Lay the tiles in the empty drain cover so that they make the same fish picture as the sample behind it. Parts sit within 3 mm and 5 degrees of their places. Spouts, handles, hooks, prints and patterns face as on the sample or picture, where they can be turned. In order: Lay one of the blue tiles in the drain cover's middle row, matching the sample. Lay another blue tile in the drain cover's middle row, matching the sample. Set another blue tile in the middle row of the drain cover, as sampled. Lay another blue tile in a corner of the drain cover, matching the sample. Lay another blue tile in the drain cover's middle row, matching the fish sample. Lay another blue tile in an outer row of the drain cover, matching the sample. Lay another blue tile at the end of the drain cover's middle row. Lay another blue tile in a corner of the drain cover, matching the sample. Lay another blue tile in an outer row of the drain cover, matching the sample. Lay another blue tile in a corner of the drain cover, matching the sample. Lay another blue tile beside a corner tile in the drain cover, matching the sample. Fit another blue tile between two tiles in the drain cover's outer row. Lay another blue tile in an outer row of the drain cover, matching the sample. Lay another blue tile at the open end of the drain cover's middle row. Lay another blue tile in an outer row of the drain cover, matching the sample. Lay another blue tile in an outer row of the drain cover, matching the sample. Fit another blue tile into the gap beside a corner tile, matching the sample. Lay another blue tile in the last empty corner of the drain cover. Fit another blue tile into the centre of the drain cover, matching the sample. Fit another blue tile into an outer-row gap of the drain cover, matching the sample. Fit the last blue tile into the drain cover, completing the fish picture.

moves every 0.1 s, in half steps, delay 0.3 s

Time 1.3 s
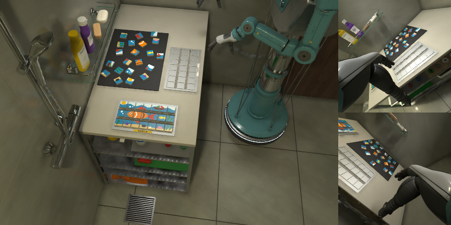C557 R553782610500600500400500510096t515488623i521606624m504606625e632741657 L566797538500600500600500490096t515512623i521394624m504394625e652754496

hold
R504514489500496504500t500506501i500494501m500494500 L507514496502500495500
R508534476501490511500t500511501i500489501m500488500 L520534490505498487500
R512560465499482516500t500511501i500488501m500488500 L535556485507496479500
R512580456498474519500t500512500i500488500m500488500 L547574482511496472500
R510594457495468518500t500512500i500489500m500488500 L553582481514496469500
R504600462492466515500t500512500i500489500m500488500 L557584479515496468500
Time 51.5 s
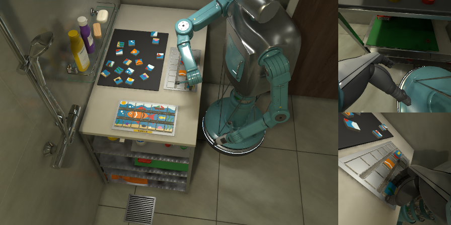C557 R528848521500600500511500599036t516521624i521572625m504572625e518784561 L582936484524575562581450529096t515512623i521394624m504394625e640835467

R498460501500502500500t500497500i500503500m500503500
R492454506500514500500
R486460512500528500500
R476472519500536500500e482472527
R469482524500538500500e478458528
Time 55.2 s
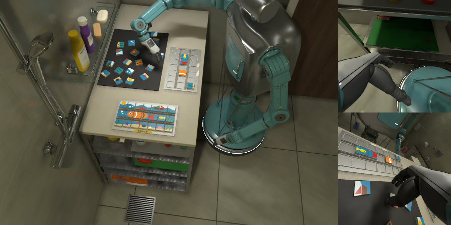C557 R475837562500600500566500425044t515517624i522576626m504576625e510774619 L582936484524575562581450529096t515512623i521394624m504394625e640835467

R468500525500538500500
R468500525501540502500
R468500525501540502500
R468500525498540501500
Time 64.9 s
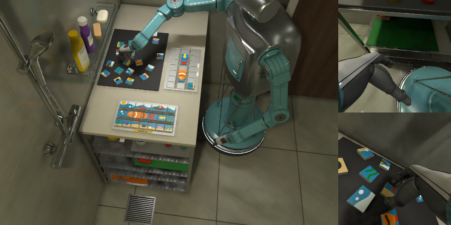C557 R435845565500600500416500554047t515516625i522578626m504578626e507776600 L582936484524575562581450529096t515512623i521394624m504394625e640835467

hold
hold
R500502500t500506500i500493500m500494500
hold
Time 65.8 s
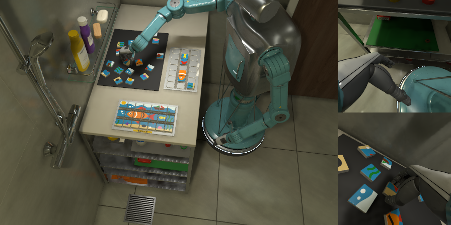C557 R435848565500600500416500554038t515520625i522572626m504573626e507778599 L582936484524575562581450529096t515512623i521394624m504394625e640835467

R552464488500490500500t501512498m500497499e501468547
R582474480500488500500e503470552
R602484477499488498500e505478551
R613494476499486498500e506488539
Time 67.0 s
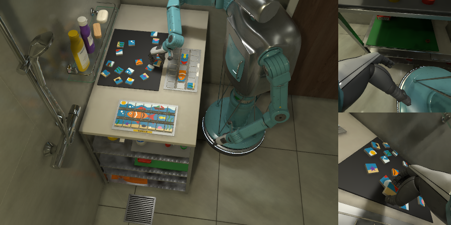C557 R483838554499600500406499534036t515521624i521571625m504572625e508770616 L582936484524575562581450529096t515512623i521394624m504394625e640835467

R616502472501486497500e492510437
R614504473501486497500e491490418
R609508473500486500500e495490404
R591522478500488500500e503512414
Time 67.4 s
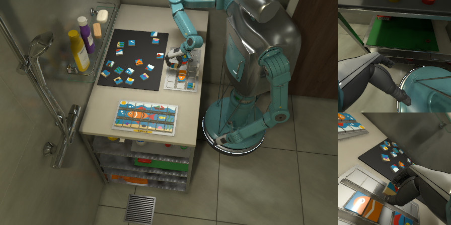C557 R507838548500600500403500524036t515521624i521571625m504572625e507773610 L582936484524575562581450529096t515512623i521394624m504394625e640835467

R568530484501490497500
R537522493501492497500t500511498
hold
hold
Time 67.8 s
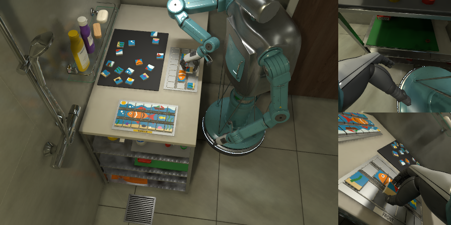C557 R528841543500600500401500515036t515521624i521571625m504572625e506773592 L582936484524575562581450529096t515512623i521394624m504394625e640835467

hold
R496512497500502500500
R496522495
R498526496500502500500
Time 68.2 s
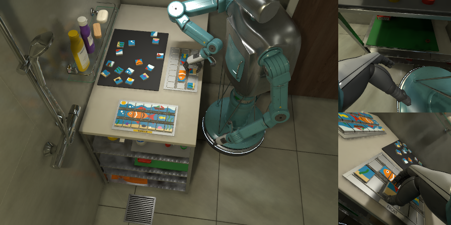C557 R531843543500600500401500512036t515521624i521571625m504572625e507776588 L582936484524575562581450529096t515512623i521394624m504394625e640835467

R499522498
R500512500
R500504500
hold
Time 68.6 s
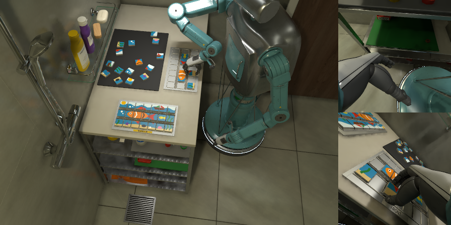C557 R531847542500600500401500514036t515521624i521571625m504572625e508778588 L582936484524575562581450529096t515512623i521394624m504394625e640835467

hold
R500504500t500506499i500496499m500499500
R500506500t500501500i500499500m500501500
R500504500t500499500i500501500
R498500501t500499500i500502500m500502500
R498480501t500498500i500503500m500503500
R495460503500502500500t500498500i500503500m500504500e494470505
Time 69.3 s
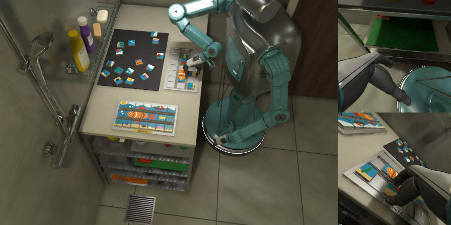C557 R531848542500600500401500514037t514520624i521571625m504572625e508779587 L582936484524575562581450529096t515512623i521394624m504394625e640835467

R480454514500512500500i500503500e490446512
R462460527500524500500e490444529
R439470543500530500500m500501501e492456562
R422482554500534500500t501500500e495466585
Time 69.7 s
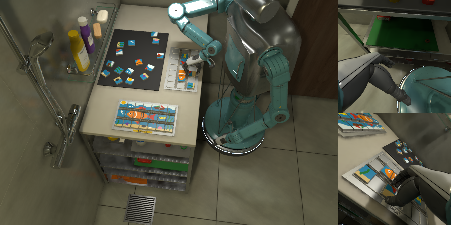C557 R530844542500600500401500514042t514518625i521574626m504574625e507777588 L582936484524575562581450529096t515512623i521394624m504394625e640835467

R414492560500534500500
R414498560500534500500
R414500560500534500500
R414500560500534500500
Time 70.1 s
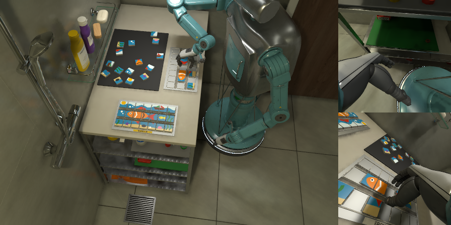C557 R519837550500600500406500534044t515517625i521576626m504576625e506767599 L582936484524575562581450529096t515512623i521394624m504394625e640835467

R412500561500534500500e514488551
R412500561501534502500
R414500560501534502500
R415500559500536500500
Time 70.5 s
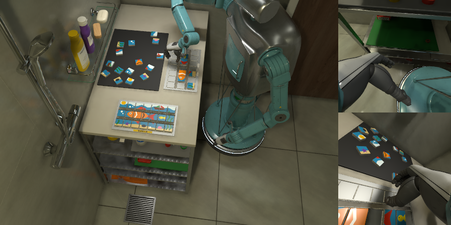C557 R500837563501600500417501556044t515517625i521576626m504576626e508765615 L582936484524575562581450529096t515512623i521394624m504394625e640835467

R414500560500536500500
R414500560501534502500e503498505
R414500560501534502500e499498498
R414500560501534502500e496504491
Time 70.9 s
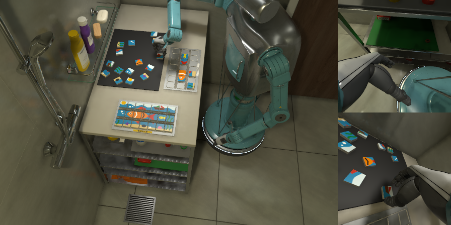C557 R482837576501600500434501575044t515517625i521576626m504576626e511764623 L582936484524575562581450529096t515512623i521394624m504394625e640835467

R414500560501534502500e494508483
R414500560501534502500e491512473
R413502558501534502500e487524460
R415512557501534502500e487532446
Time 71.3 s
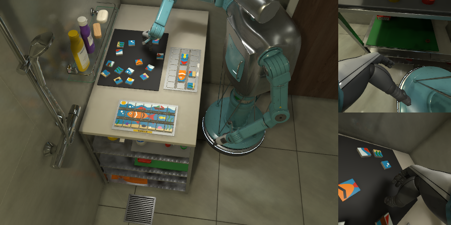C557 R464837588501600500455501589044t515517625i521576626m504576626e511764624 L582936484524575562581450529096t515512623i521394624m504394625e640835467

R430522548501530502500
R448530534501526502500
R471524519501518502500
R489510505
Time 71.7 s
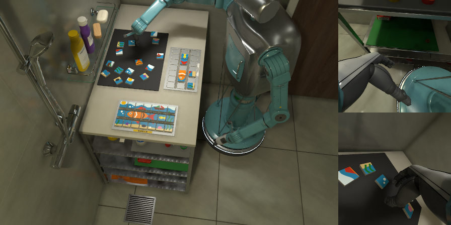C557 R445838601501600500479500598044t515517625i521576626m504576626e508769616 L582936484524575562581450529096t515512623i521394624m504394625e640835467

hold
hold
hold
R499512498t500498500i500502500m500502500
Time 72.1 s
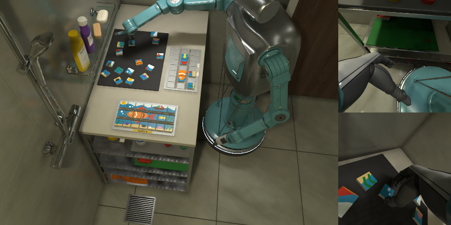C557 R438843606501600500492500600044t515517625i521576626m504576626e507775604 L582936484524575562581450529096t515512623i521394624m504394625e640835467

R498522496500498500500
R498526496
R499522498
R500512500
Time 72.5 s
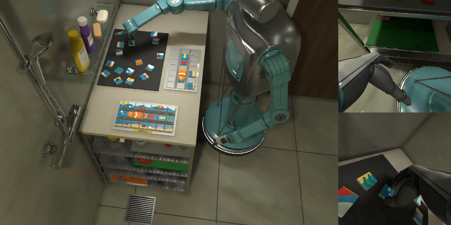C557 R438843606500600500492500600045t515517625i521576626m504577626e507775604 L582936484524575562581450529096t515512623i521394624m504394625e640835467

hold
hold
hold
R500502500t500506500i500495500m501494500
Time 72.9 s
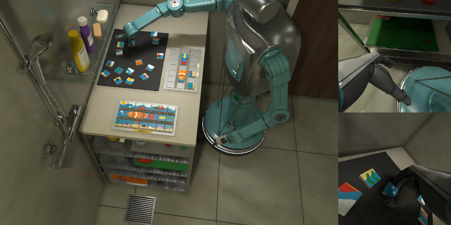C557 R438848605500600500491500600048t515515625i521578625m504578626e507778602 L582936484524575562581450529096t515512623i521394624m504394625e640835467

hold
Rt500506500i500495500m500494500
R500496500t500505500i500495500m500494500
R500480500t500502500i500499500m500499500
R503464496500498500500t500506499i500497499m500498499
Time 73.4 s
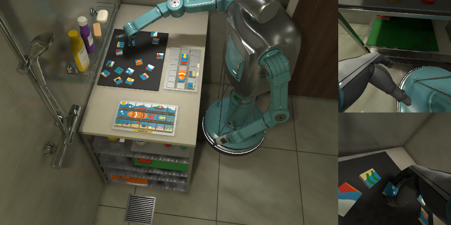C557 R438848605500600500491500600040t515519625i521574626m504574626e507778602 L582936484524575562581450529096t515512623i521394624m504394625e640835467

R515460481500488500500t501511498i500495499
R532462464500478500500i500494499m500497499
R551472446500470500500t500512498i500492499m500495499e507458559
R566482430500466500500t500511498
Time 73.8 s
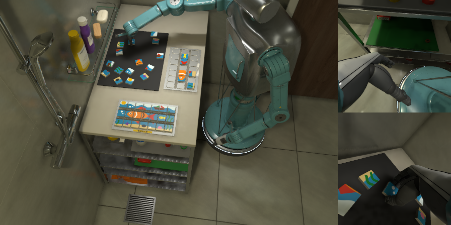C557 R438844605500600500491500600037t515520625i521572626m504572626e507776604 L582936484524575562581450529096t515512623i521394624m504394625e640835467

R573494422499466498500
R572498420499466498500
R572500420499464498500
R572500420499464498500e497490490
